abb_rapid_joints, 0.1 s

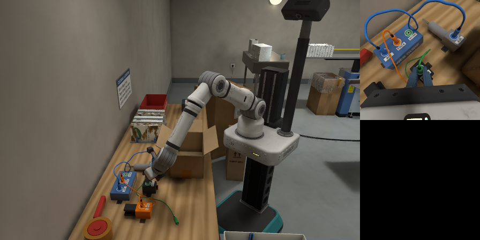R joints 3 54 87 -51 47 123, 673 -163 78, 3 -57 -82, -100 -4 -1, 13. Torso joints 549. Base. Camera 1218 620 841, -63 -65 -43, -72 70 -1
MoveAbsJ [3.3,53.7,87.3,-50.7,47.3,122.8], vmax, fine, tool0;
g_MoveTo 12.8;
Set_torso [548.7];
Set_base [0.0,0.0,0.0];

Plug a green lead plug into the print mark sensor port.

MoveAbsJ [3.4,54.5,87.0,-50.9,47.1,123.1], vmax, fine, tool0;
g_MoveTo 0.3;
Set_base [0.2,0.0,0.0];
